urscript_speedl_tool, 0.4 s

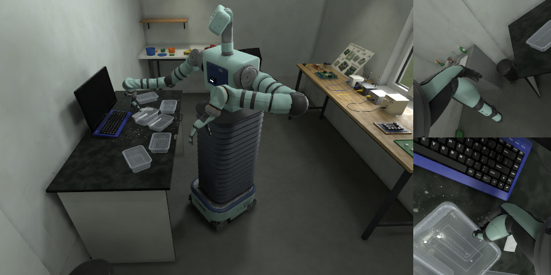R -487 824 1506, 66 67 -35, -59 74 31, 3, tips 13 29 105, 17 45 106, 3 46 105. L -25 578 822, 0 100 0, 80 0 59, 81, tips 13 10 103, 18 -89 104, 3 -90 105. Base. Camera 881, 0 57 82, 100 0 0

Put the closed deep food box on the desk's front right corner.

speedl(in_tool([-0.001, -0.011, -0.015, -0.01, -0.03, 0.00]), a=5) # right
rq_move(255) # right
set_thumb([0.000, 0.000, 0.000]) # right
set_index([0.000, 0.000, 0.000]) # right
set_middle([0.000, 0.000, 0.000]) # right
speedl(in_tool([0.000, 0.000, 0.000, 0.00, 0.00, 0.00]), a=5) # left
rq_move(0) # left
set_thumb([0.000, 0.000, 0.000]) # left
set_index([0.000, 0.000, 0.000]) # left
set_middle([0.000, 0.000, 0.000]) # left
set_base([0.000, 0.000, 0.000])
